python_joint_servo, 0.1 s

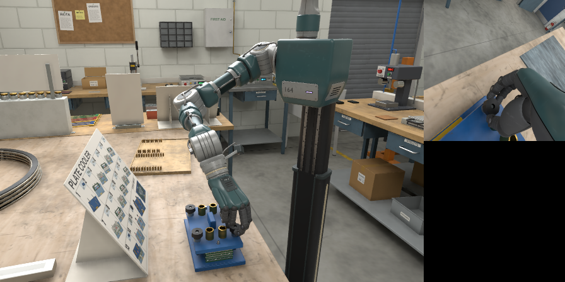R joints 61 21 -81 82 80 -50 -30, 528 98 84, 2 0 -100, 14 99 0, 19, tips 10 31 123, 25 65 125, 6 64 124, -10 40 61, -21 39 55. Torso joints 874. Base. Camera 1042 529 545, -67 -67 -32, -71 71 0
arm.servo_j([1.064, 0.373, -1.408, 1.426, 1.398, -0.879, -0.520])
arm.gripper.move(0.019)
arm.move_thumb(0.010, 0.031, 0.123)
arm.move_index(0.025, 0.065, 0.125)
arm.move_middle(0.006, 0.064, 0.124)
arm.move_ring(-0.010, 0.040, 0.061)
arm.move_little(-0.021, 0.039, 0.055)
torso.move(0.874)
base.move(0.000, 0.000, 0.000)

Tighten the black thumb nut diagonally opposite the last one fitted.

arm.servo_j([1.066, 0.373, -1.408, 1.427, 1.396, -0.879, -0.518])
arm.gripper.move(0.004)
arm.move_thumb(0.020, 0.052, 0.116)
arm.move_index(0.022, 0.054, 0.122)
arm.move_middle(0.005, 0.055, 0.121)
arm.move_ring(-0.010, 0.040, 0.058)
arm.move_little(-0.021, 0.039, 0.053)
